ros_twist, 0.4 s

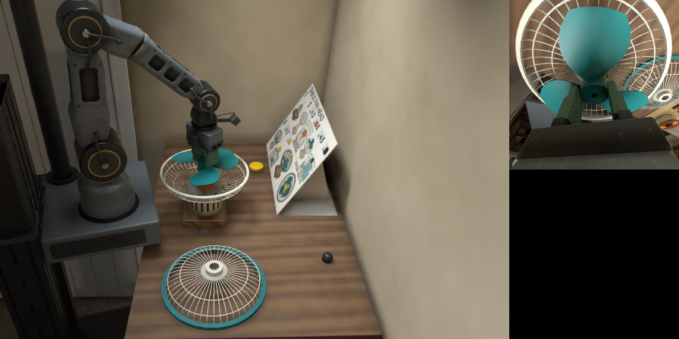R 334 34 207, 0 0 -100, 48 -88 0, 42. Base. Camera 96 -1012 901, 29 77 -56, 95 -32 5

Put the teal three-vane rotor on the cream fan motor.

twist: {linear: {x: 0.000, y: 0.000, z: -0.021}, angular: {x: 0.00, y: 0.00, z: 0.00}}
gripper: {position: 0.036}
cmd_vel: {linear: {x: 0.000, y: 0.000}, angular: {z: 0.000}}
